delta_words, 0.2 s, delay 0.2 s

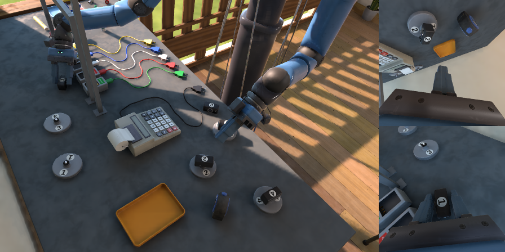R -431 782 819, -1 70 -72, -100 0 1, 42. L 149 640 480, -64 59 -50, 27 -43 -86, 0. Base. Camera 1678, 7 78 63, 100 -9 0

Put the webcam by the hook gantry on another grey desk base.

R up 1 tipaway 0 close 42 L right 0 open 1 B500500500
